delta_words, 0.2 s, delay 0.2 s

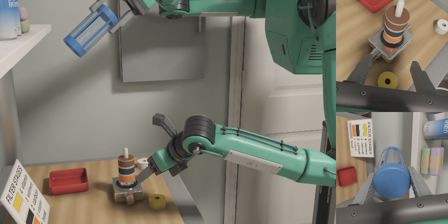R -152 38 928, -68 64 -37, -56 -77 -30, 56. L -47 436 922, -55 68 48, 65 0 76, 68. Camera 1387, 0 28 96, 100 1 0

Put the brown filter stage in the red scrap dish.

R left 1 close 10 L left 41 up 54 away 28 cw 4
